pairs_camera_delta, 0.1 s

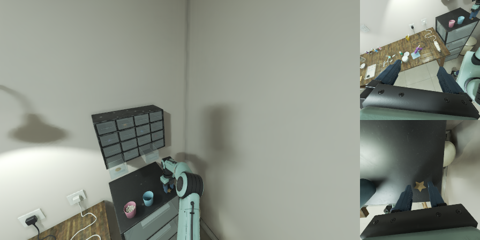R -78 476 837, 0 93 37, 73 -26 64, 41. L -308 462 -137, -43 31 85, 90 25 36, 94. Camera 777, 0 -93 -37

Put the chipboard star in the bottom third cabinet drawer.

R: position x=-1 y=+2 z=+0 rotation rx=+0.0 ry=-6.0 rz=-2.4 | L: position x=+0 y=+0 z=+0
